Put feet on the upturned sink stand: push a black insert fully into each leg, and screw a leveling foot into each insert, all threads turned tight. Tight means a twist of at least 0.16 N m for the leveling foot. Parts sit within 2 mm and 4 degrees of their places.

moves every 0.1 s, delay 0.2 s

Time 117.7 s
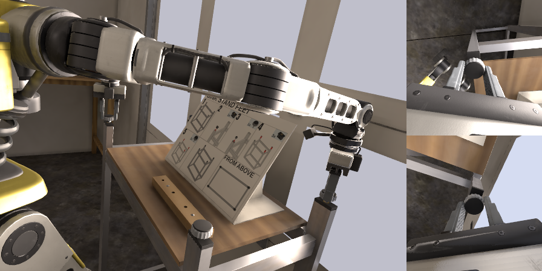C518 R590582401500600500555500583038e526516368 L419582506500600500599500510037e348517500

R499500500500556500500 L501500500500557499500
R499500500500556501500 L501500500500557499500
R499500500500557501500 L501500500500557499500
R499500500500557501500 L501500500500557499500
R499500500500553501510 L501500500500553499510e500497500
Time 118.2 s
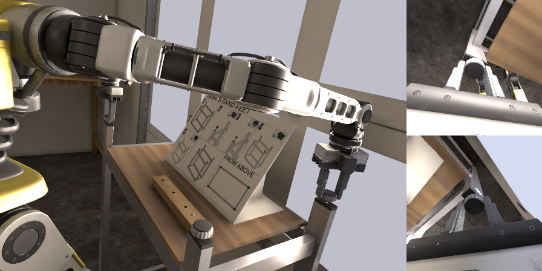C518 R590582401501600500599499484038e526516367 L419582506499600500550500414037e348516500

R499500501501533501509 L501500500500533500500
R499500501501512501500 L501500499500512500500
R500500499500502500500
R500500500
hold
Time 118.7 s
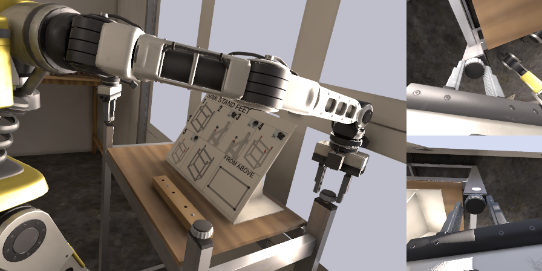C518 R590582401500600500571500430047e526516368 L419582506499600500492500400037e348515500

R500500500500496500500 L500500500500496500500
R500500500500477500500 L500500501500477500500
R500500500500456500500 L500500501500456500500
R500500500500446500500 L500500500500445499500
R500500500500444500500 L500500500500443499500e499499501
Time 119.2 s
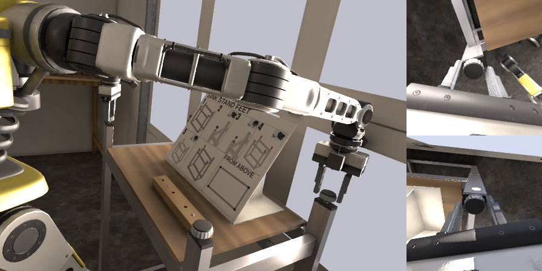C518 R590582401500600500580500440047e526516368 L419582506500600500505500400047e348515500

R500500500500443500500e501501500 L500501500500444500500
R500500500500443500500 L500500500500444500500
R500499500500444500500 L500499500500443500500
R499501500500444500500 L499501500500443500500
R500500500500443500500 L500500500500444500500
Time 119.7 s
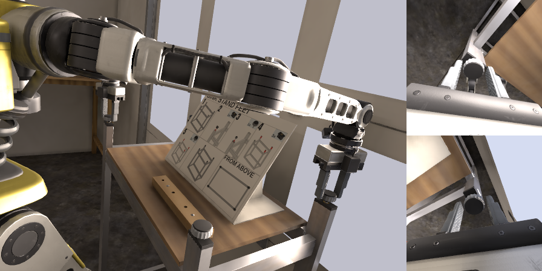C518 R590581401500600500593500538047e526516367 L419582506500600500588500453047e348515500

R500500500500443500500 L500500500500444500500
R500500500500444500500 L500500500500444500500
R500500500500448500500 L500500500500447500500
R500500500500467500500 L500500500500466500500
R500500500500487500500
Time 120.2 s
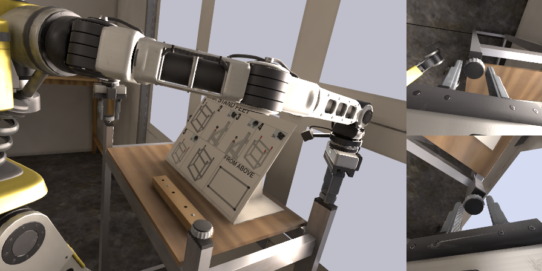C518 R589582401500600500514500599047e526517367 L419582506500600500585500552047e348517500

hold
R500500500500500500484 L500500500500500500484
hold
hold
hold
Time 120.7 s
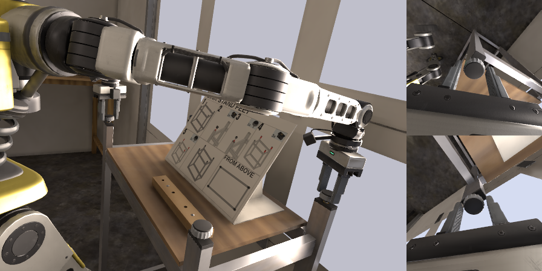C518 R590582401500600500484500599038e526517367 L419582506500600500566500575047e348518500

R500500500500504500500 L500500500500504500500
R500500500500524500500 L500500500500523500500
R500500500500544500490 L500500500500544500490
R500500500500554500500 L500500500500555500500
R500500500500556500500 L500500500500557500500
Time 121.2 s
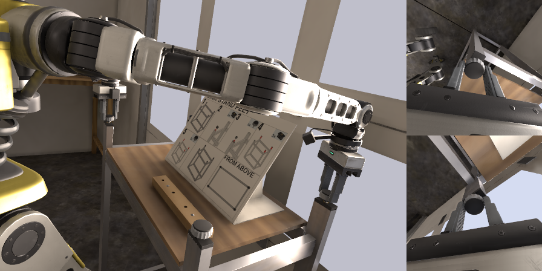C518 R590582401500600500498500600037e526517367 L419582506500600500575500566037e348518500

R500500500500557500500 L500500500500556500500e502494501
R500500500500557500500e501497501 L500500500500556500500
R500500500500557500500 L501500500500557500500
R500500500500557500500 L501501500500557500500
R499500500500556501500 L501501500500557500500
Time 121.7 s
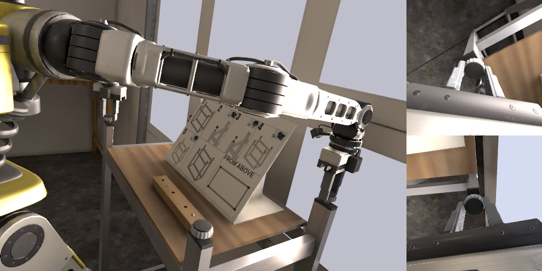C518 R590582401500600500584499554037e526517367 L419582506500600500595500470037e348515500

R499500500500556501500 L501500500500557500500
R499500500500557501500 L501500500500556499500
R499500500500553501510 L501501500500552499510
R499500500500533501500 L501501500500534499500
R500500500500512500500
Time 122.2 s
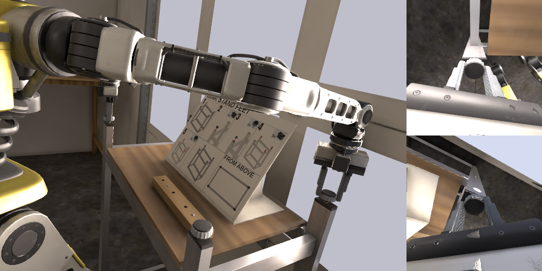C518 R590582401501600500589499454037e526516367 L419582506499600500521500402037e348515500

R500500500500502500500 L500500500500502500500
R500500500500496500500 L500499499500496500500
R500500500500477500500 L500500500500476500500
R500500500500456500500 L500500500500456500500
R500500500500445500500 L499500500500446500500
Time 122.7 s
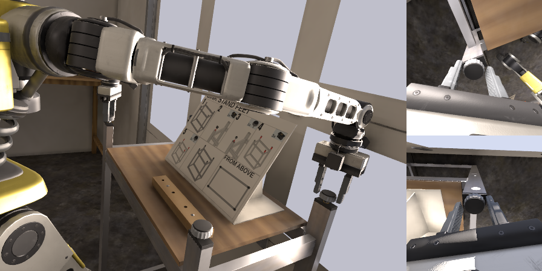C518 R590582401500600500573500431047e526516368 L419582506500600500493500400047e348515500

R500500500500443500500 L500500500500444500500
R500500500500444500500 L500500500500443500500
R500500500500444500500 L500500500500443500500e499499500
R500500500500443500500 L500500500500443500500
R500500500500443500500 L500500500500444500500
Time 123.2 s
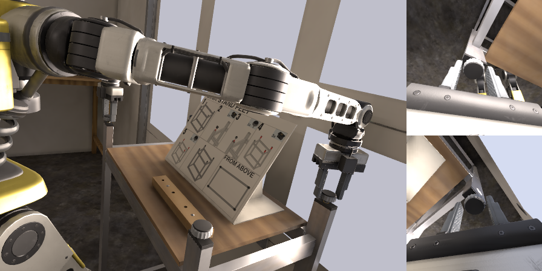C518 R590582401500600500598500518047e526517367 L419582506500600500576500436047e348517500

R500500500500444500500 L500500500500444500500
R500500500500444500500e501497501 L500500500500443500500
R500500500500443500500 L500500500500443500500
R500500501500447500500 L500500500500448500500
R500500500500467500500 L500500500500467500500
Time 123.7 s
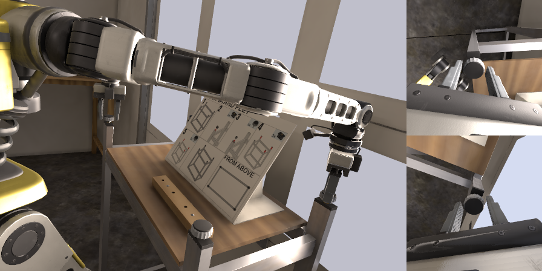C518 R590582401500600500524500597047e526516367 L419582506500600500590500544047e348517500

R500500500500488500500
L500500500500498500500
R500500500500500500484 L500500500500500500484
hold
hold
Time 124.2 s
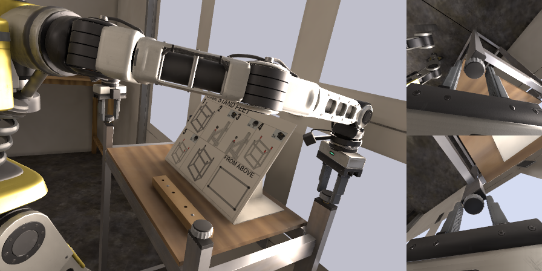C518 R590582401500600500484500599046e526516367 L419582506500600500566500575047e348518500

hold
hold
R500500500500500500490
L500500500500500500490
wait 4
R500500500500523500500 L500500500500523500500
R500500500500547500500 L500500500500546500500e502494501
R500500500500556500500e500499500 L500500500500556500500
